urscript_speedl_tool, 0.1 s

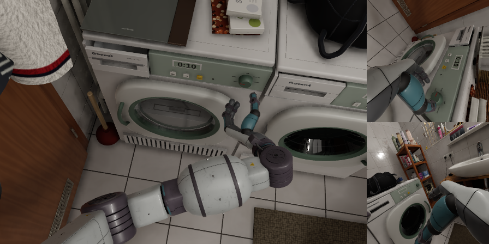R 391 854 28, 1 53 85, 96 -24 14, 119, tips 21 -14 152, 30 130 154, 6 130 155. L 209 862 480, 16 0 99, 63 -77 -10, 56, tips 23 -19 153, 30 -95 154, 5 -95 154. Camera 1626, 3 90 43, 100 -3 0

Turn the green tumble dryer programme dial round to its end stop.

speedl(in_tool([0.000, 0.000, 0.000, 0.00, 0.00, 0.00]), a=5) # right
rq_move(0) # right
set_thumb([0.000, 0.000, 0.000]) # right
set_index([0.000, 0.000, 0.000]) # right
set_middle([0.000, 0.000, 0.000]) # right
speedl(in_tool([0.011, -0.001, -0.171, -0.04, 0.02, -0.70]), a=5) # left
rq_move(95) # left
set_thumb([-0.007, 0.039, -0.001]) # left
set_index([-0.001, -0.038, 0.000]) # left
set_middle([0.000, -0.033, 0.000]) # left
